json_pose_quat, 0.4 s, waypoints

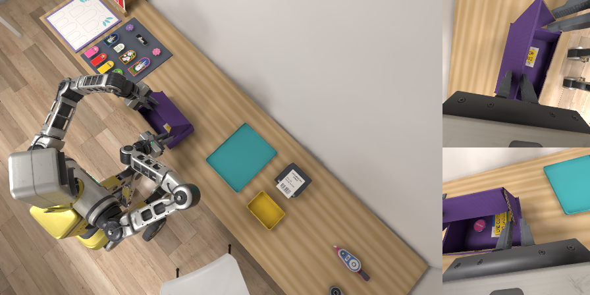R 435 -96 134, 78 -11 -62, -13 -99 1, 18. L 502 34 183, 24 -35 -91, -94 14 -30, 20. Base. Camera 343 -481 1130, 20 16 -97, 62 -78 0
{"right": {"position": [0.435, -0.096, 0.134], "rotation": [0.032, 0.898, -0.055, 0.435], "gripper": 0.018}, "left": {"position": [0.502, 0.034, 0.183], "rotation": [0.018, 0.621, -0.754, 0.215], "gripper": 0.020}, "base": [0.000, 0.000, 0.000]}

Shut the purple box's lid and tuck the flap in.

{"right": {"position": [0.418, -0.131, 0.148], "rotation": [0.023, 0.947, -0.057, 0.315]}, "left": {"position": [0.491, 0.037, 0.165], "rotation": [-0.020, 0.610, -0.751, 0.254], "gripper": 0.019}}
